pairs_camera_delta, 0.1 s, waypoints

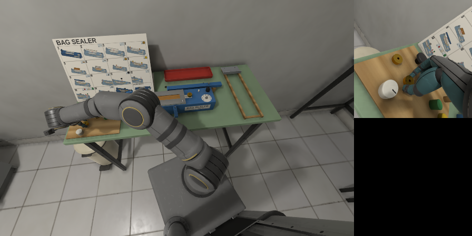R -444 24 668, 0 55 84, -38 -77 51, 11, tips 13 23 105, 13 57 105, 5 37 62. Base. Head -25 57. Camera 1374, 0 -54 -84

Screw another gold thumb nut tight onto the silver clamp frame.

position x=+0 y=-1 z=-1 rotation rx=+0.0 ry=+0.2 rz=+0.4 grip=-11 thumb thumb_x=+1 thumb_y=+6 thumb_z=-1 index index_x=+1 index_y=-6 index_z=-1 middle middle_x=+0 middle_y=+0 middle_z=+0 | base forward=+0 left=+0 turn_left=+0.0
